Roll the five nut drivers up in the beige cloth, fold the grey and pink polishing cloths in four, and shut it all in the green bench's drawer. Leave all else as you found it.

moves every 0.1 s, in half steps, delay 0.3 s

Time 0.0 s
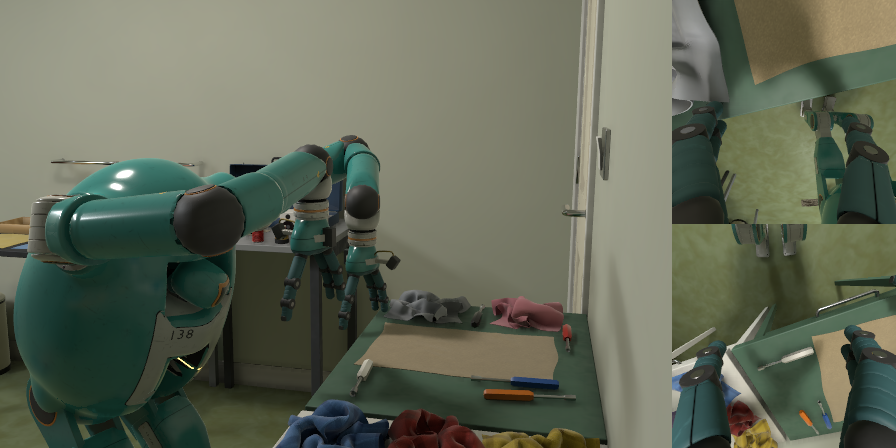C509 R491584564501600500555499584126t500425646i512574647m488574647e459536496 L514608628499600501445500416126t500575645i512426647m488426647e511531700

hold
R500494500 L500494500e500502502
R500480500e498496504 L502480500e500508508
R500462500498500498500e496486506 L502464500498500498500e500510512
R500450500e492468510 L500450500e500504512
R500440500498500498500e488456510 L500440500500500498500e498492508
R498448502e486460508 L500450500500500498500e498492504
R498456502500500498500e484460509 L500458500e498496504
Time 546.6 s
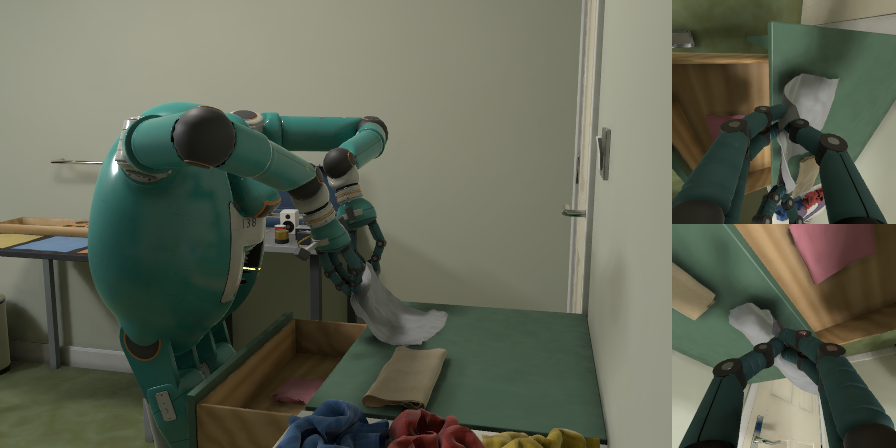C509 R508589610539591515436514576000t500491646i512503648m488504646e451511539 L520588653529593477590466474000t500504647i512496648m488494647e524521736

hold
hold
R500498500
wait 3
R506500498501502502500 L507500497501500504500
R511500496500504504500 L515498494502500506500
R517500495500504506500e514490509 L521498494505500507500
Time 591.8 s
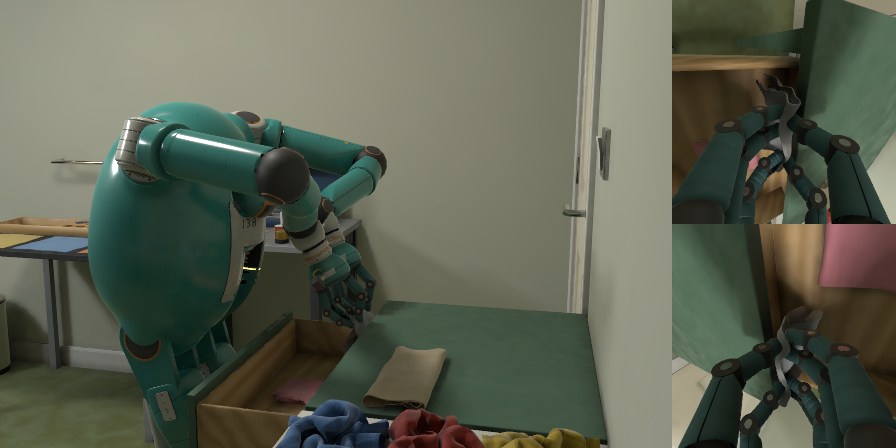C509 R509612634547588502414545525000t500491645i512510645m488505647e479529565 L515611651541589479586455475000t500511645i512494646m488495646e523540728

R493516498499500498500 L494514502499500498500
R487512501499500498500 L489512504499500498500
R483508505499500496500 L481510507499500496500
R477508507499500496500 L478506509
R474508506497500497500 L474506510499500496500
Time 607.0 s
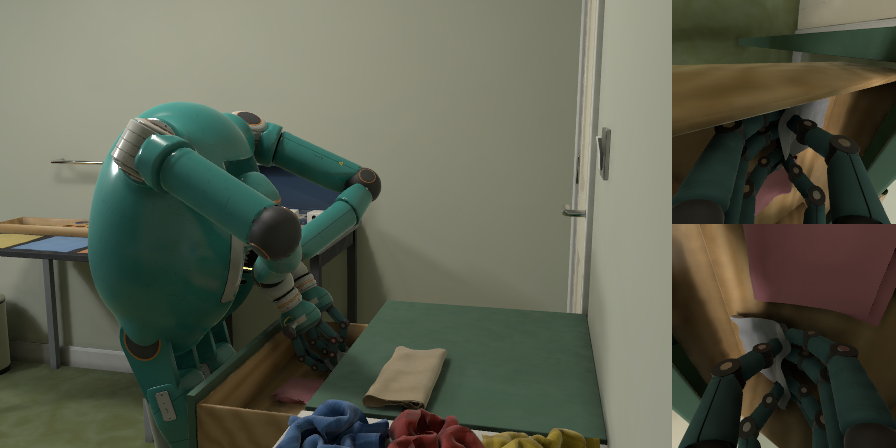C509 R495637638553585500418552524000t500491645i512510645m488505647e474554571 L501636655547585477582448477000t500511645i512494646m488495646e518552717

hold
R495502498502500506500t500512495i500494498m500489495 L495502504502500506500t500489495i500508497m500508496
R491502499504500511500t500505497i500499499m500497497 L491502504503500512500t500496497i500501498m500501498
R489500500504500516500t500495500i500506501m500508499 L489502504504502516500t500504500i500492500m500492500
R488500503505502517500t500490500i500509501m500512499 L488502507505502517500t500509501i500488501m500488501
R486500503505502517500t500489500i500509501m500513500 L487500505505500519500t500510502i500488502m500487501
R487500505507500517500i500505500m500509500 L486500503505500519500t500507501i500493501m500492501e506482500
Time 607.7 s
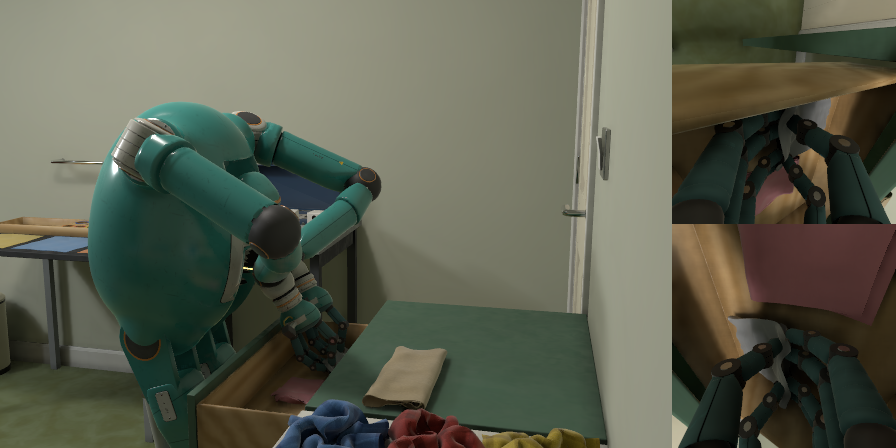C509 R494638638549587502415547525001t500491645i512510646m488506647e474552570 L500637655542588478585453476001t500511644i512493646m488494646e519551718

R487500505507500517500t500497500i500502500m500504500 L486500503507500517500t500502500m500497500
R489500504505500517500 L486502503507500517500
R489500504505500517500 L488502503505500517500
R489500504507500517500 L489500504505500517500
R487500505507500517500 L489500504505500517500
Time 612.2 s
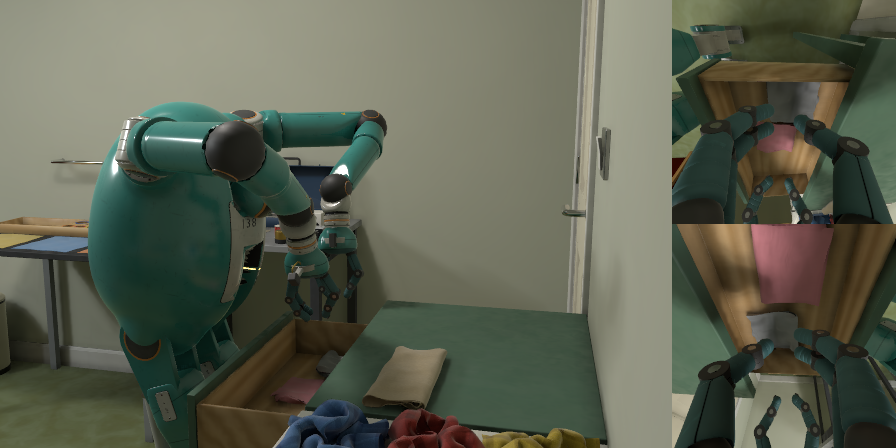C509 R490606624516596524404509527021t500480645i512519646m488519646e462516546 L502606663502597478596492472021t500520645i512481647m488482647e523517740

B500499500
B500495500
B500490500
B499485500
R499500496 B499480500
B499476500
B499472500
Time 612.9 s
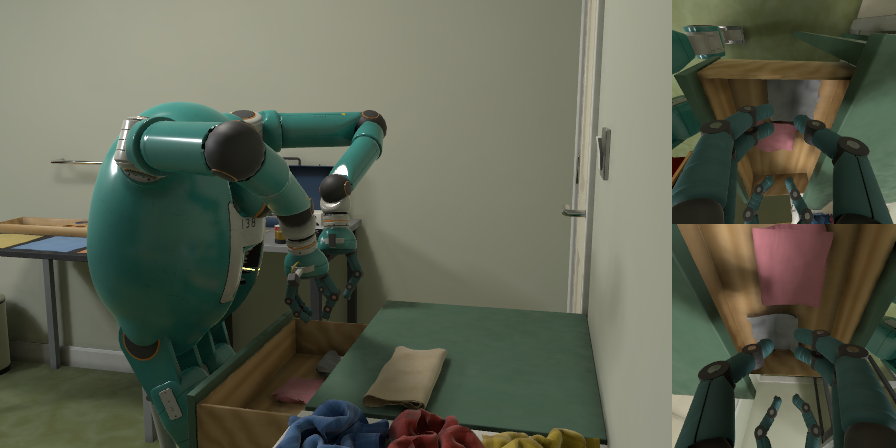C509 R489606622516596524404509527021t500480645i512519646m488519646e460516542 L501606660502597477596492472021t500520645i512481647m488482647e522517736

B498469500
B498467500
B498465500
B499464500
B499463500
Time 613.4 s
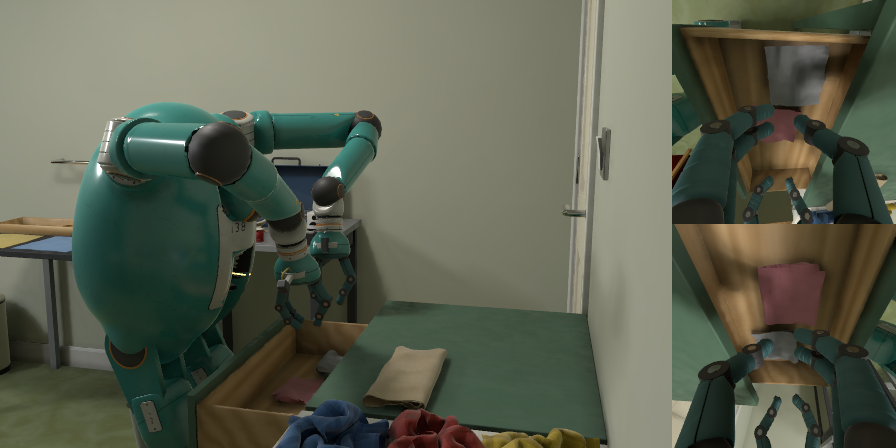C509 R484606608516596524404509527021t500480645i512519646m488519646e455516527 L497606646502597478596492472021t500520645i512481647m488482647e517517721

B498463500
B498465499
B498467499
B499469500
B499472500
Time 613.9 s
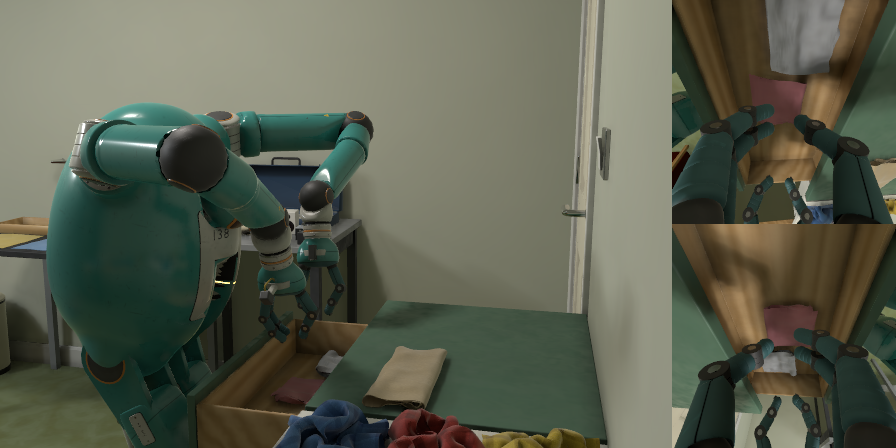C509 R478606589516596524404509527021t500480645i512519646m488519646e449516509 L490606627502597478596492472021t500520645i512481647m488482647e511517703

B499476500
B499481500
B499486500
B500490500
hold
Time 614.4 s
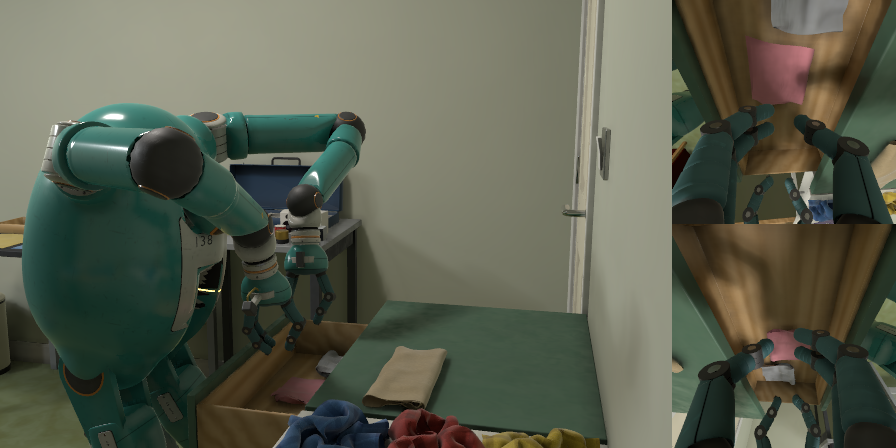C509 R473606574516596524404509527021t500480645i512519646m488519646e444516495 L485606613502597478596492472021t500520645i512481647m488482647e506517689

hold
hold
hold
hold
L499500498
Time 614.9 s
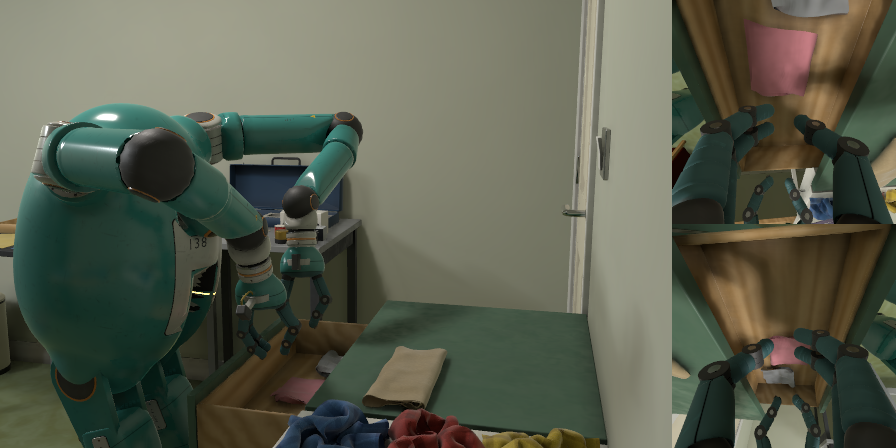C509 R472606571516596524404509527021t500480645i512519646m488519646e444516493 L484606610502597478596492472021t500520645i512481647m488482647e506517687

hold
hold
R507496497498500501500t500498500i500502500m500502500 L506496493t500502500i500498500m500498500
R514492492t500489500i500511500m500511500 L510492487502500499500t500510500i500490500m500490500
R517490489496500501500t500481500i500519500m500519500 L514490482504500499500t500518500i500482500m500482500
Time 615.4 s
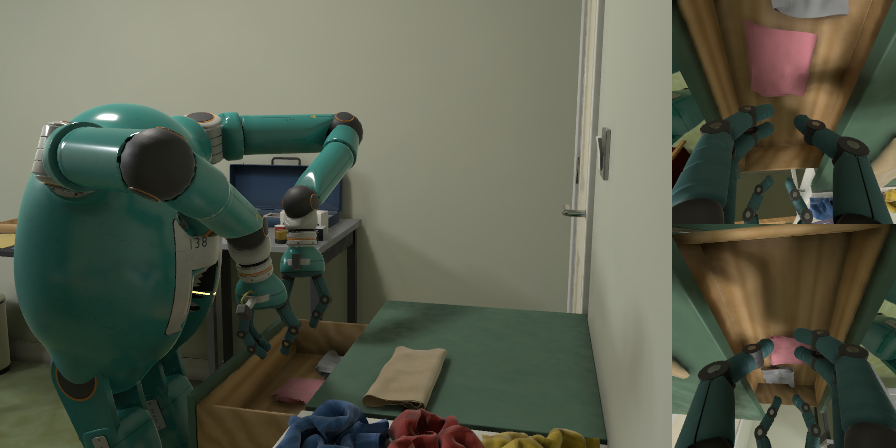C509 R472606571516596524404509527021t500480645i512519646m488519646e444516493 L484606610502597478596492472021t500520645i512481647m488482647e506517686

R519490488494500502500t500475500i500525500m500525500 L517492478504500499500t500524500i500475500m500475500
R525488488494500502500t500473500i500528500m500528500 L520490475504500499500t500527500i500473500m500472500
R528488485494502502500t500474500i500526500m500526500 L522488474504500500500t500527500i500473500m500472500
R531486481495502504500t500483500 L524486469504500500500i500481499m500481499
R533486481493500505500 L527486466504498500500
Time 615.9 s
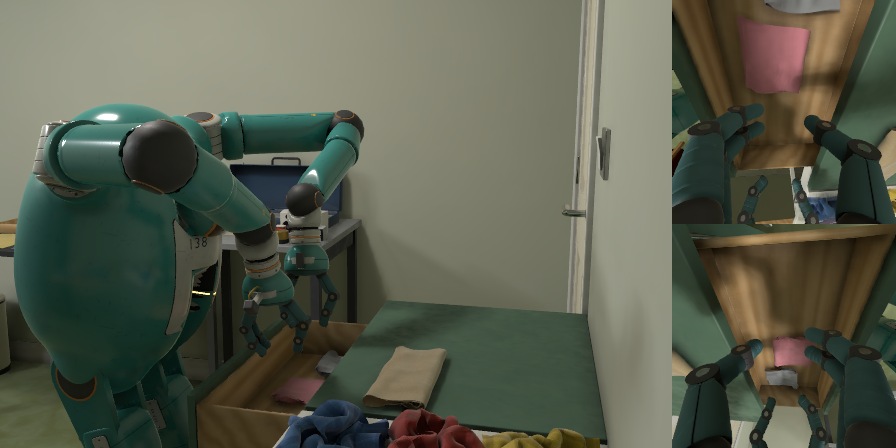C509 R476604569515597521404509527062t500459646i512539647m488539647e445513494 L488604605502598480596492472060t500539646i512462647m488462647e507515681

R536486482493500503500 L528486463506498498500
R538484481491500504500 L530484462506500498500
R537484479491500506500i500501500 L531484464506500500500e499486460
R539484478493500505500 L531484464506498500500
R539484478493502503500 L530484462506498500500
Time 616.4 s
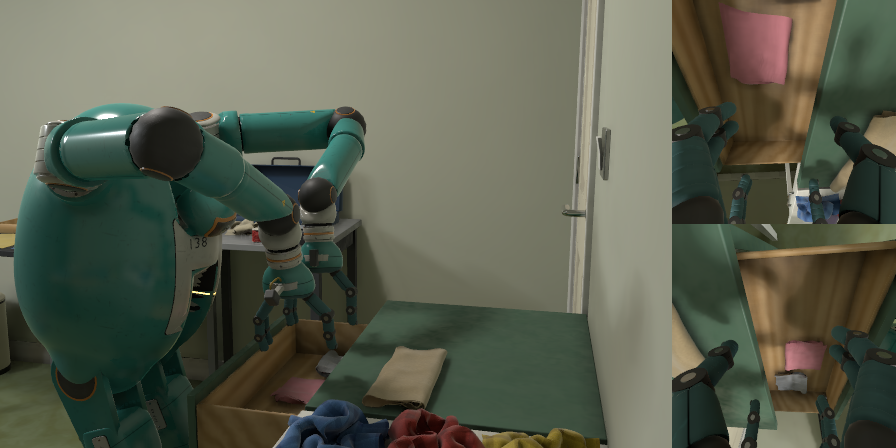C509 R485600564512598514404507527104t500439646i512560647m488560647e447509496 L495600597503599485596493472105t500562646i512440646m488439647e507513672

R539486478491502504500 L532486462506500498500
R539488478493500503500e514488514 L533488463504500499500
R541490478497500503500e511492511 L533490463504500500500
R540494476 L536494465
R540496476 L538496466
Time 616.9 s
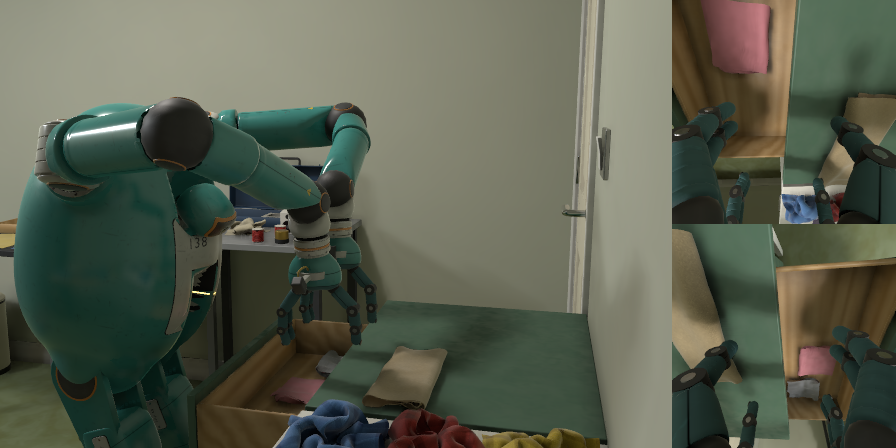C509 R496596557508599507404506528105t500438646i512561647m488560647e450506500 L504596587503599490596494472106t500562646i512439646m488439646e507512661

R540500476501500502500 L539500468501500502500
R541500478 L539500468
R541500478501500502500 L539500468501500502500
R540500476501500502500 L537500468
R540500476501500502500 L538498466501500502500
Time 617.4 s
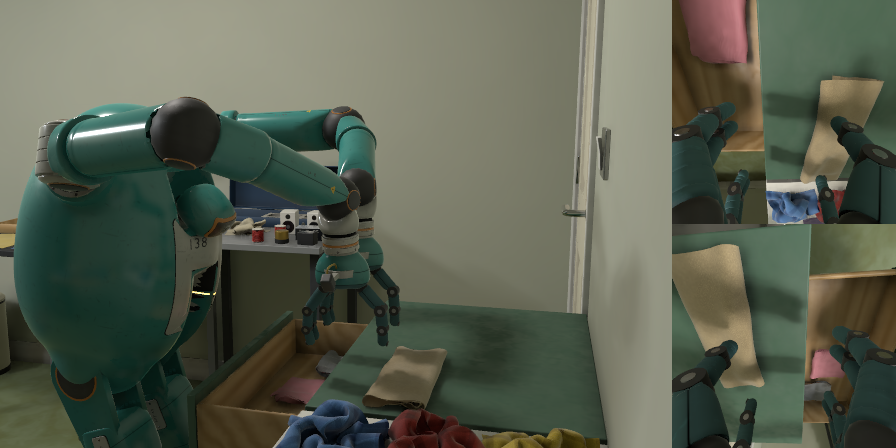C509 R507595551505600506404503528105t500438646i512561647m488560647e452508501 L514595577501600493596497472106t500562646i512439646m488439646e505515652

R540500476 L538498466
R539502478501500502500e515508518 L537502468
R535504480 L534504472501500502500
R532506483 L532506477
R526514485 L527512481
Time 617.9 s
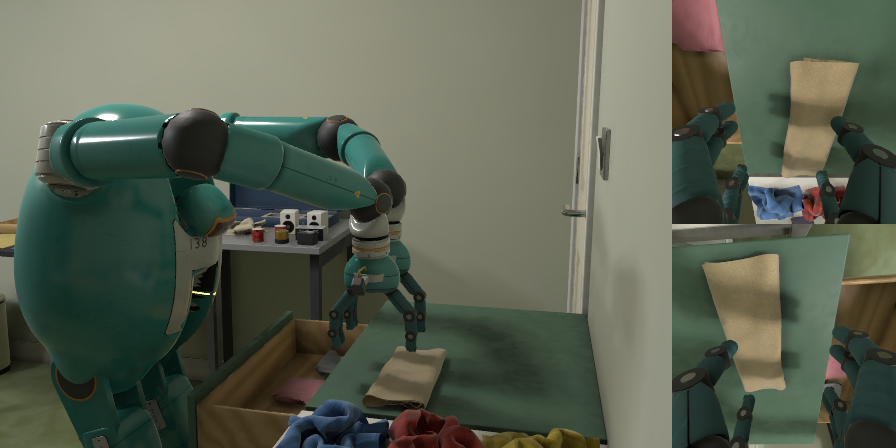C509 R518596545503600507404501528105t500438646i512561647m488560647e456512505 L524595569499600493596499472106t500562646i512439646m488439646e502519640

R522516489500500500500 L522516485
R516516492 L517516489
R512516493 L514516492
R510514494 L512514493
L507510495
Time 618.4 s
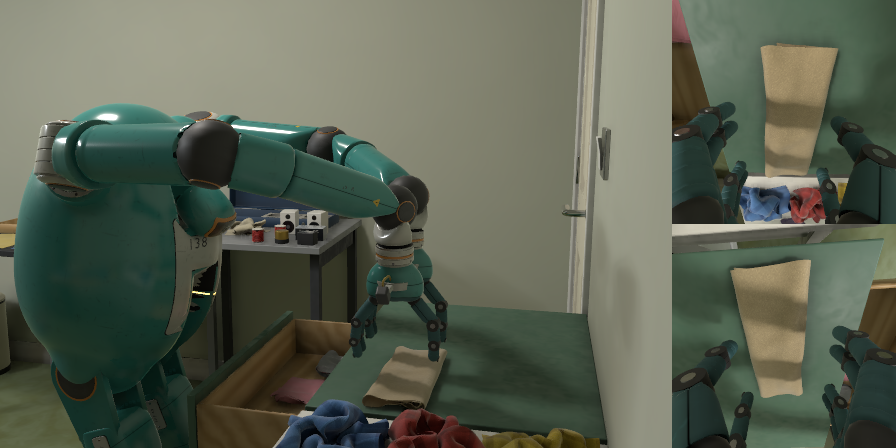C509 R525598541502600507404500528105t500438646i512561647m488560647e459515508 L531597563498600494596500472106t500562646i512439646m488439646e498523632

hold
hold
L501500502
R500502500 L501502502
R500510500501500502500 L503510501
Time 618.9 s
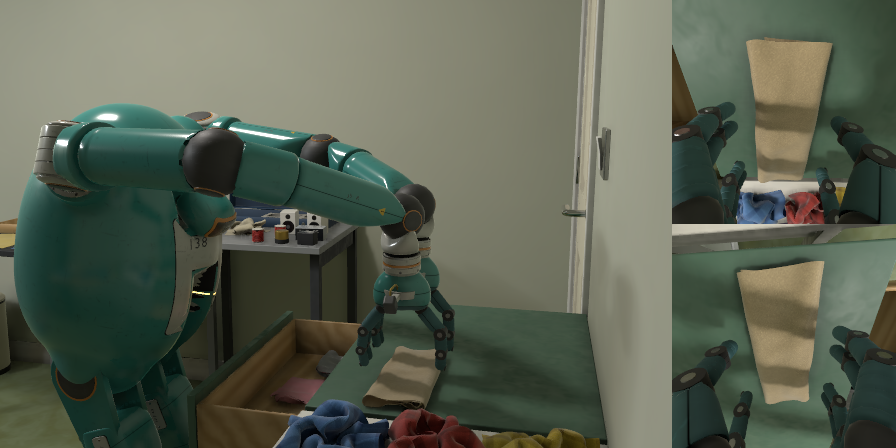C509 R527601540502600507404501528105t500438646i512561647m488560647e460517509 L533600562499600493596500472106t500562646i512439646m488439646e495526627

R503518501 L502518499
R503524501501500502500 L500526500499498503500
R503526501501500502500 L500528500
R501526502500500504500 L503526501
R500522500 L503522501
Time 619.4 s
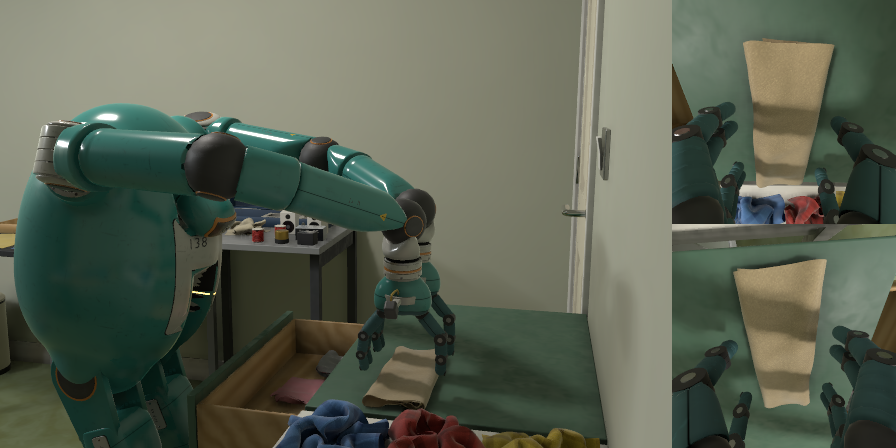C509 R527604540501600507404499528105t500438646i512561647m488560647e460520511 L534604562498600493596500472106t500562646i512439646m488439646e494529626

R500512500 L500512500
L500504500
hold
R500500500 L500500500501500502500
hold
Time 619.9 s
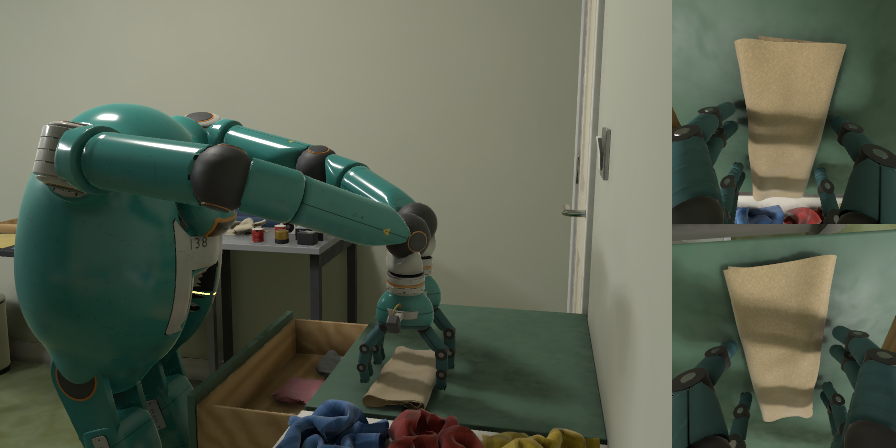C509 R527609540499600507404497528105t500438646i512561647m488560647e462523512 L534608562498600493596500473106t500562646i512439646m488439646e493532625

hold
hold
L500502500
R500502500
hold
R500502500 L500502500
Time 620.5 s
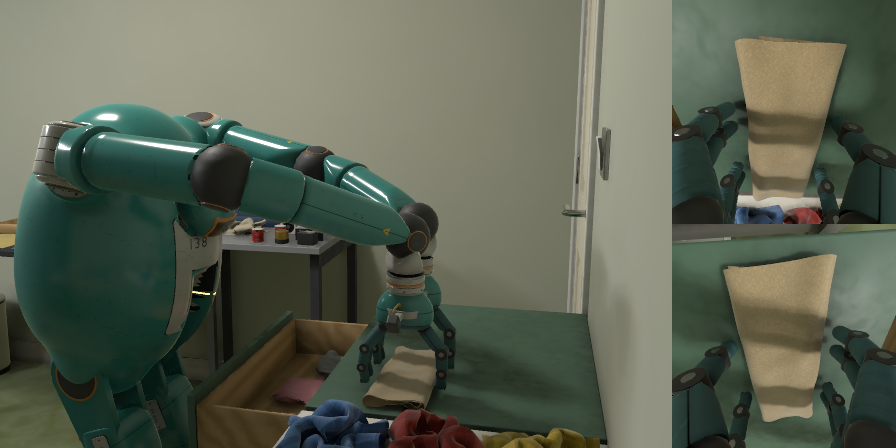C509 R527609540499600507404497528105t500438646i512561647m488560647e462523512 L534608562497600493596501473106t500562646i512439646m488439646e492532624

R500502500
hold
R500502500 L500502500
R500502500
hold
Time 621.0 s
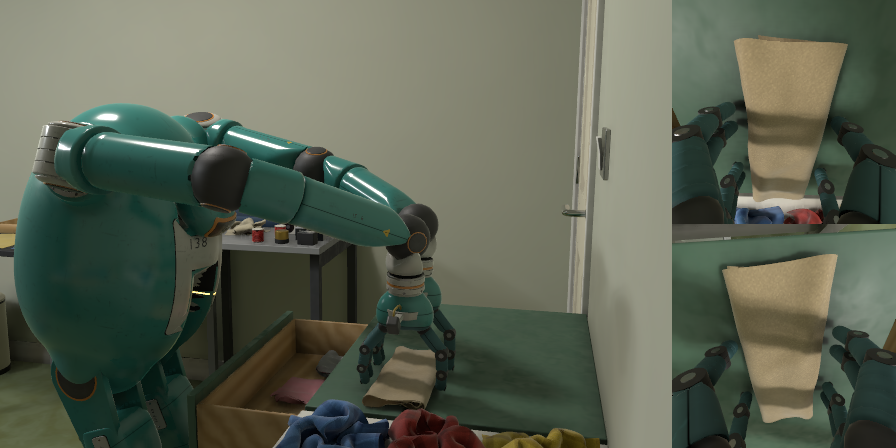C509 R527609540499600507404497528105t500438646i512561647m488560647e462524513 L534609562497600493596501473106t500562646i512439646m488439646e492533624

hold
R500502500t500504500i500497500m500496500 L500504500t500495500i500505500m500505500
R500504500t500512500i500489500m500488500 L500506500t500487500i500513500m500512500
Ri500489500 Lm500512500
Rt500509500i500489500m500488500 Li500513500m500512500
Rt500505500i500489500m500488500 Lt500496500i500513500m500512500
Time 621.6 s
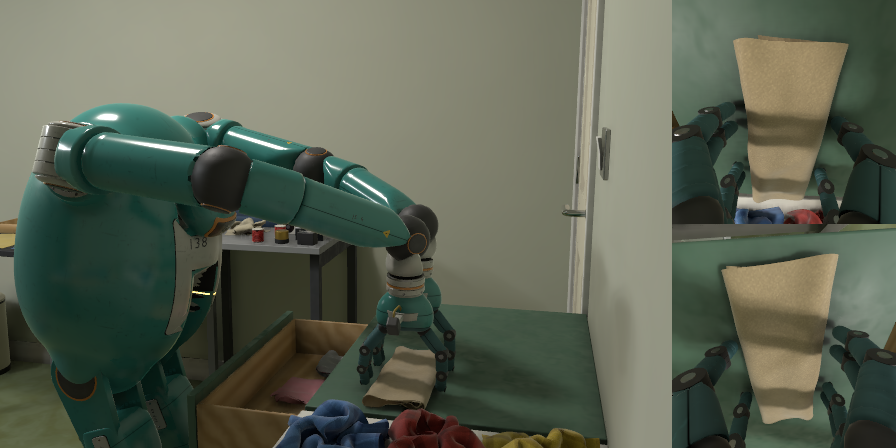C509 R527610540499600507404497528102t500440646i512559647m488559647e462524513 L534610562497600493596501473101t500560646i512441646m488441646e491533623

Ri500489500m500488500 Lt500497500i500512500m500512500
Rt500505500i500488500m500488500 Lt500495500i500512500m500512500
Rt500507500i500488500m500488500 Lt500492500i500512500m500512500
Rt500509500i500488500m500488500 Lt500491500i500512500m500512500
Rt500509500i500488500m500488500 Lt500494500i500512500m500512500
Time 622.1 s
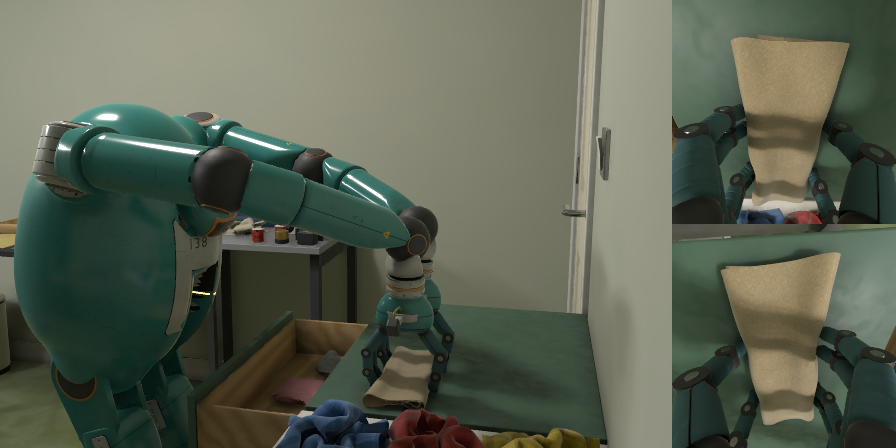C509 R527610540499600507404497528072t500451646i512542647m488540647e462524513 L534610562497600493596501473071t500549646i512461646m488460646e491533623

Rt500511500i500487500m500488500 Lt500498500i500502500m500502500
Rt500512500i500487500m500488500 Lt500493499i500505499m500504499
Rt500512500i500487500m500487500 Lt500488498i500507498m500507498
Rt500513499i500486499m500489499 Lt500486498i500509498m500509498
Rt500501499i500491499m500496499 Li500510498
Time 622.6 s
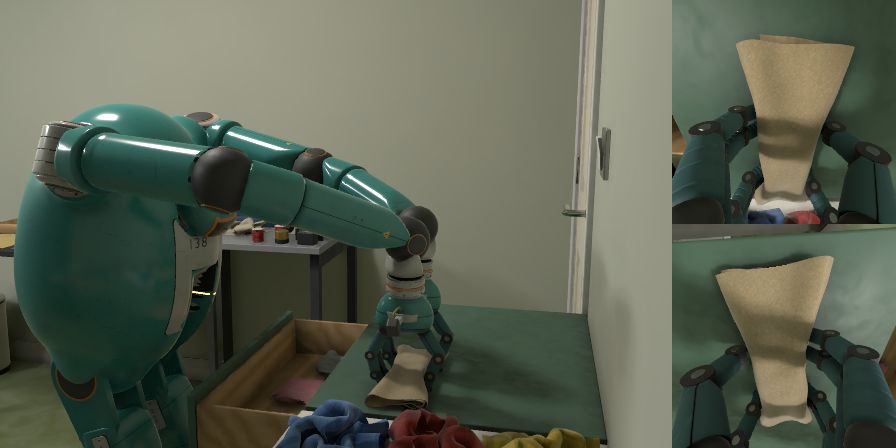C509 R527610540499600507404497528045t500463646i512526647m488523647e462524513 L534610562497600493596501473056t500544646i512471647m488470647e491533623

Rt500507498i500493497m500494498 Lm500509498
Rt500509497i500491496m500492497 Lt500488499i500511498
Rt500510498i500492497 Lt500491499i500510498m500508499
Lt500492499i500510498m500508499
Rm500495499 Lt500492499i500510499m500508499
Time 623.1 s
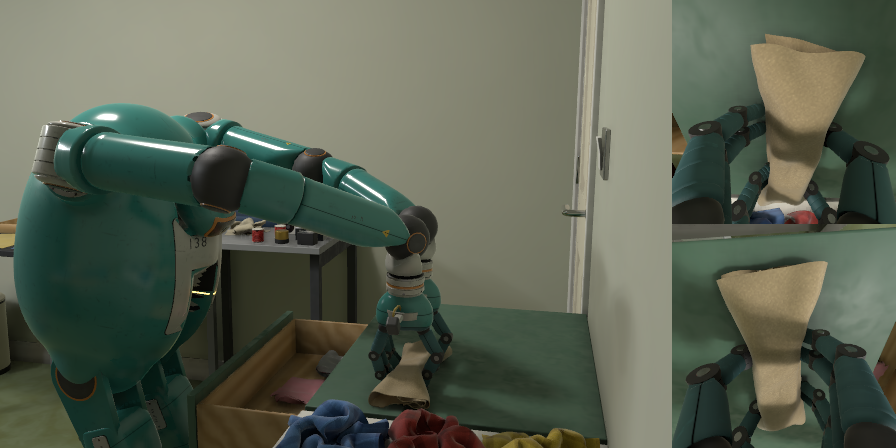C509 R527609540500600507404498528035t500466646i512520648m488517647e462524513 L534610562497600493596501473045t500536645i512474646m488474646e491533623

Lt500492499m500508499
Li500509499m500508499
Lt500491499i500510498
Lm500509498
hold
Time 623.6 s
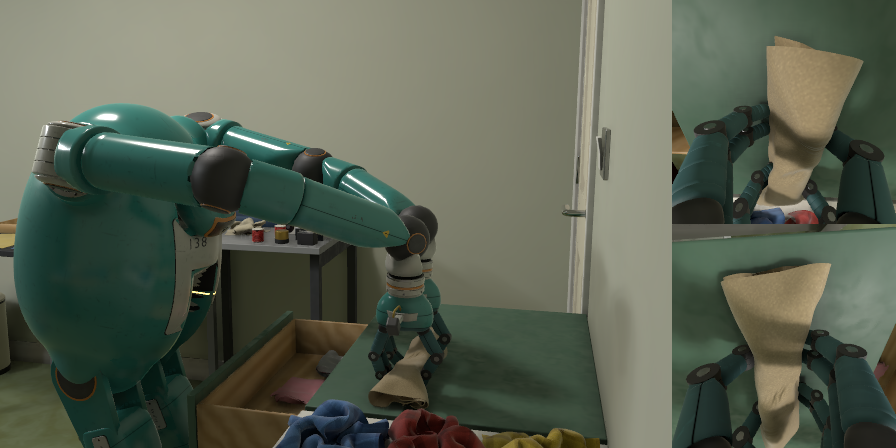C509 R527609540500600507404498528030t500469645i512519647m488515647e462524513 L534610562496600493596502473037t500531645i512477646m488477646e491533623

hold
Lt500490498i500510498
hold
Lm500509498
hold
hold
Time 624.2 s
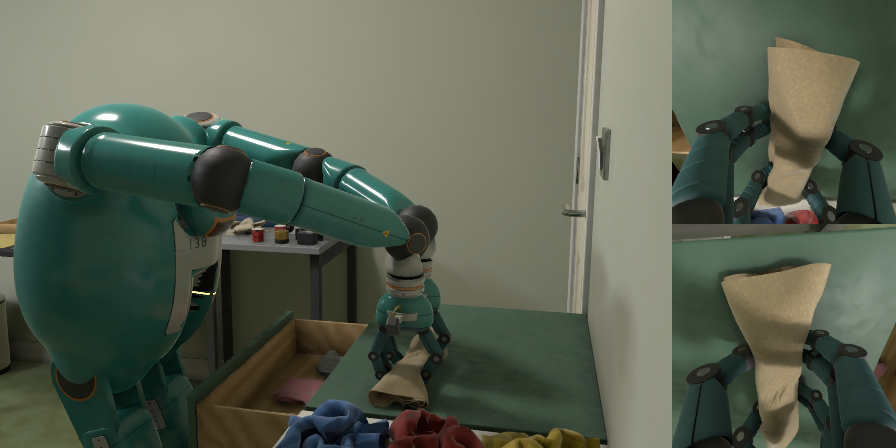C509 R527609540500600507404498528030t500469645i512519647m488515647e462524513 L534610562496600493596502473036t500532645i512478647m488478646e491533623

hold
R500502500 L503500501
hold
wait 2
R499502498 L502502499
hold
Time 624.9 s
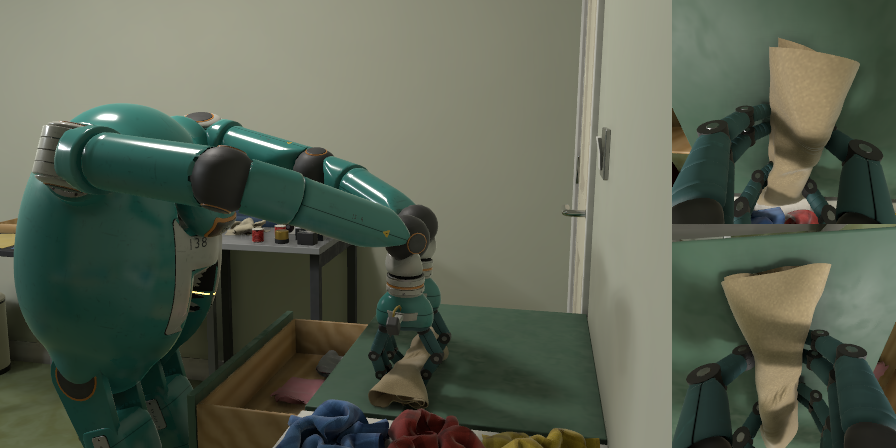C509 R527609540500600507404498528030t500469645i512519647m488515647e462524513 L534609562497600493596502473036t500532645i512479647m488479646e492533624

hold
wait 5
R500498500 L502498499
R500494500 L502494499
R500490500t500507499 L502488499
R500486500t500507498i500494498m500496498 L500486500t500490498m500509498
